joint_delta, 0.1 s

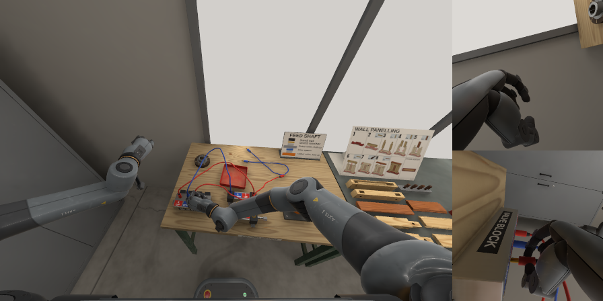R joints 58 13 -119 60 -72 -48 99, 504 153 74, 88 25 -41, -14 95 28, 0, tips 14 34 107, 25 56 110, 6 45 63, -14 43 56. L joints 22 85 -58 114 -32 -50 54, 596 379 321, 62 69 -39, -78 59 -19, 14, tips 18 -25 108, 26 -68 109, 6 -44 75, -13 -40 67. Torso joints 815. Base. Camera 129 0 771, 70 0 -71, 0 -100 0

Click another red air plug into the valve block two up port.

R496493496485496504510501t505513494i499485491m500500500r500500500 L502498500497502502499501t500500500i500500500m500500500r500500499 B500500500
